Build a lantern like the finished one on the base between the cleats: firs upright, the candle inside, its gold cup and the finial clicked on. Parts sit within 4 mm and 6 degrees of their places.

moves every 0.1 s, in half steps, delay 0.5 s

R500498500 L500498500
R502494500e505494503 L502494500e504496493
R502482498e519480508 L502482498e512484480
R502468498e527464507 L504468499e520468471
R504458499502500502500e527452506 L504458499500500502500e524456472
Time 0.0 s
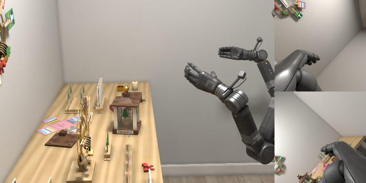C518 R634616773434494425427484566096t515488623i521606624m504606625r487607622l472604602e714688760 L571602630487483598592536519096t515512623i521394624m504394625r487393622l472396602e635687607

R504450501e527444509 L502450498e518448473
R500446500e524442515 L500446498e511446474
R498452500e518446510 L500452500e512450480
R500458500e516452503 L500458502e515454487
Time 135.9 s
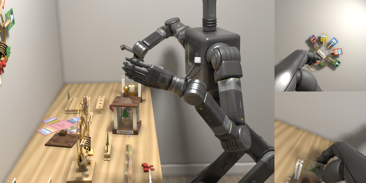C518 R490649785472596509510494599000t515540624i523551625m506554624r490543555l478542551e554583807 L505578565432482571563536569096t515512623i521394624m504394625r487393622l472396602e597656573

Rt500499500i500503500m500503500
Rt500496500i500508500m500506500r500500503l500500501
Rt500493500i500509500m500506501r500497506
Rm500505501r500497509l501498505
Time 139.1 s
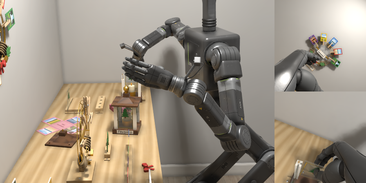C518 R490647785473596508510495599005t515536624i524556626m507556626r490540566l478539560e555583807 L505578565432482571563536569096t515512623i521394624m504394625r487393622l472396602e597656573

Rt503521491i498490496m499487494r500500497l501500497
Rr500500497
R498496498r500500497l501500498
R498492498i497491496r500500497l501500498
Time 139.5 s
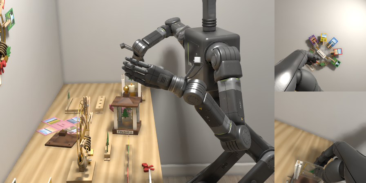C518 R490647785473596508510495599000t515538625i524552626m506555626r490540566l478539560e555582807 L505578565432482571563536569096t515512623i521394624m504394625r487393622l472396602e597656573

R498490498r500500497l500500498
R498490500
R498490500r500501497l500500498
R500490500
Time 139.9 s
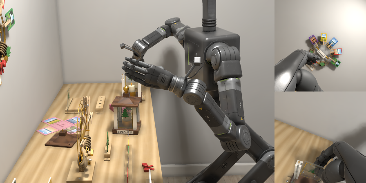C518 R490647785473596508510495599000t515539624i524551625m507553626r490540563l479539557e555583807 L505578565432482571563536569096t515512623i521394624m504394625r487393622l472396602e597656573

hold
R498494498t503521491r499501499l500501499
hold
hold
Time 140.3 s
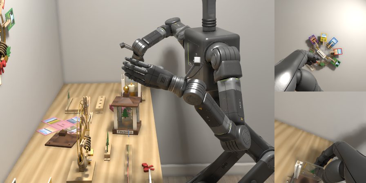C518 R490646785473596508510495599000t515539624i523551625m507553626r490540559l479539554e555582807 L505578565432482571563536569096t515512623i521394624m504394625r487393622l472396602e597656573

R500498500t503520492i498492497r500501499l500501499
R500502500
R500504498t502518493i499493497m499490494r500501499l500501499
R498504498i499494497r500501499
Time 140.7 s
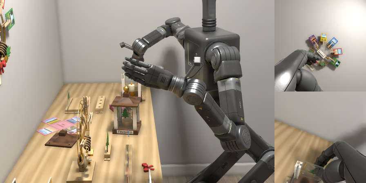C518 R490645785473596508510495599000t515539624i523551625m507553626r490541557l479540552e555582807 L505578565432482571563536569096t515512623i521394624m504394625r487393622l472396602e597656573

R500504498t502517493
R500504498t502513495i498496498m498493496
Rt500504499i499498500m499497499
Rt500499500i500499500m500499500
Rt500498500i501500500m501501500
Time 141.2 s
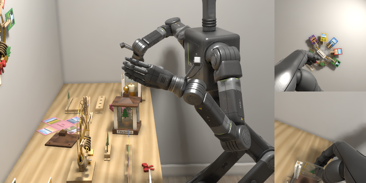C518 R490646785473596508510495599000t515539624i523551625m507553626r490542556l478541551e555582807 L505578565432482571563536569096t515512623i521394624m504394625r487393622l472396602e597656573

Rt500498500i500501500
Rt500498500i500502499m500502499
Rt500495500i500507499m500507499r500499502l500499501
Rt500492500i501512499m500511499r500498504
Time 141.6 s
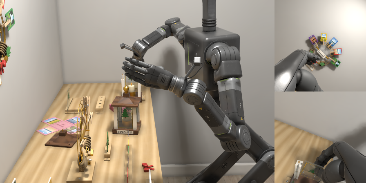C518 R490647785473596508510495599000t515539624i523552625m507553626r490543556l478542551e555582807 L505578566432482571563536569096t515512623i521394624m504394625r487393622l472396602e597656573

Rt500495500i500510500m499508500l501498505
Ri499505500m499503500r500499506l501499504
Ri499500500l501498504
Ri500499500r500500504l500500504
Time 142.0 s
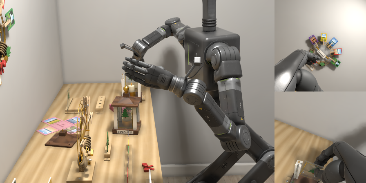C518 R491647785473596508510495599002t515537624i524553626m508555626r490543556l478542551e555582807 L505578565432482571563536569096t515512623i521394624m504394625r487393622l472396602e597656573

Rr500500502l500500504
Rr500500502l501500502
Rr500500502l501500501
hold
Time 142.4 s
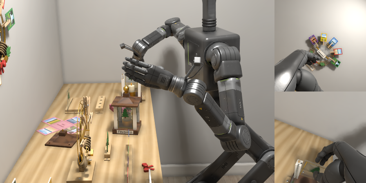C518 R490647785473596508510495599019t515530624i524565625m507565625r490541560l478539555e555583807 L505578565432482571563536569096t515512623i521394624m504394625r487393622l472396602e597656573

hold
hold
hold
hold
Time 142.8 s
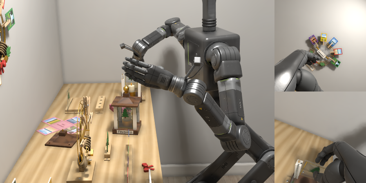C518 R490647785473596508510495599019t515530624i524564625m507564625r490540566l479539559e555583807 L505578565432482571563536569096t515512623i521394624m504394625r487393622l472396602e597656573

R500486500
R500474500
R496462497
R491456496500496500500t500498500i500502500m500501500
R469460492502490502500
R447468487501482506500t500497500i500503500m500503500
R430474482498474510500
R425476479498468512500t500497500i500503500m500503500
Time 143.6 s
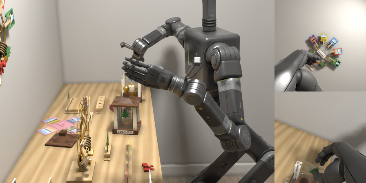C518 R491644785473596508510495599019t515530624i524564625m507564625r490540566l479539559e556582808 L505578565432482571563536569096t515512623i521394624m504394625r487393622l472396602e597656573

R431478476498468512500
R438480475497466514500t500497500i500503500m500502500
R447480479497466514500
R455482479495466513500t500497500i500502500m500502500
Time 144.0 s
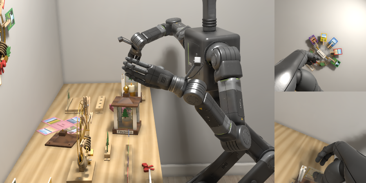C518 R485636783471595506503495600023t515528624i524566625m507566625r490540566l479539559e555583807 L505578565432482571563536569096t515512623i521394624m504394625r487393622l472396602e597656573

R464482478494468511500
R467484479494466511500t501498500i500502500m500503500
R476486479492466511500
R484486480492466511500t500498500i500502500m500503500e534488505
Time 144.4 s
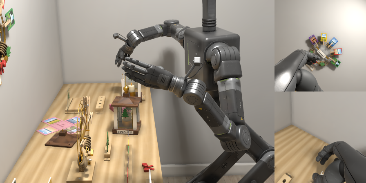C518 R469632778462592496479496598029t515525624i524569625m507569625r490540566l479539559e552584807 L505578565432482571563536569096t515512623i521394624m504394625r487393622l472396602e597656573

R490486480492466511500
R496488479490466510500t500497500i500503500m500502500
R504488480490466508500
R510490480490466508500t500497500i500503500m500502500
